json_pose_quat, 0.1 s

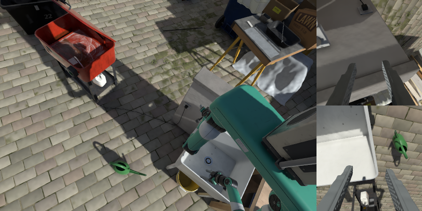R 25 -44 437, -10 40 -91, -99 -9 7, 56. L 276 361 573, 52 43 -74, -37 89 26, 44. Base. Camera -458 170 1730, 33 30 -90, 84 -53 13
{"right": {"position": [0.025, -0.044, 0.437], "rotation": [0.113, -0.717, 0.665, 0.177], "gripper": 0.056}, "left": {"position": [0.276, 0.361, 0.573], "rotation": [0.309, -0.138, 0.922, 0.187], "gripper": 0.044}, "base": [0.000, 0.000, 0.000]}

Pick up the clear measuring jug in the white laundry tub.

{"left": {"rotation": [0.308, -0.138, 0.922, 0.189]}, "base": [0.014, -0.028, 0.132]}
